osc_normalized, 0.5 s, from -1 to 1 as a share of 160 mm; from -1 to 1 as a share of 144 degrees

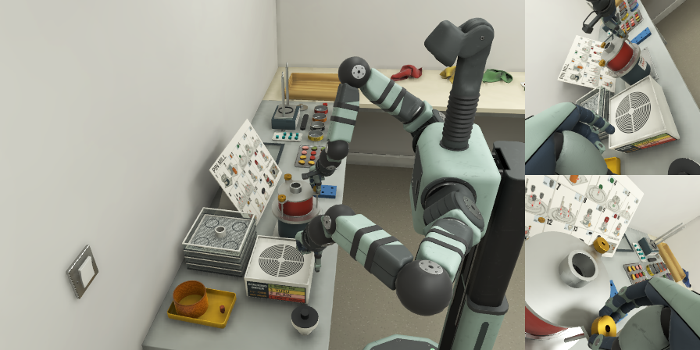R 417 -229 216, -1 -1 -100, 41 -91 0, 18, tips 13 23 104, 20 53 104, 6 55 105, -9 36 47. L 389 199 293, 0 0 -100, -49 87 0, 41, tips 13 -2 104, 12 -76 106, 5 -37 63, -8 -34 56. Base. Camera 303 1049 1118, 19 -81 -55, -98 -20 -5

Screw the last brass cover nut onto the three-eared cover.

[0.001, -0.008, 0.000, 0.000, -0.001, -0.265, 0.91, 0.000, 0.000, 0.000, 0.000, 0.000, 0.000, 0.000, 0.000, 0.000, 0.000, 0.000, 0.000, 0.001, -0.003, 0.000, 0.000, 0.000, 0.000, -0.02, 0.000, 0.000, 0.000, 0.000, 0.000, 0.000, 0.000, 0.000, 0.000, 0.000, 0.000, 0.000, 0.000, 0.000, 0.000]
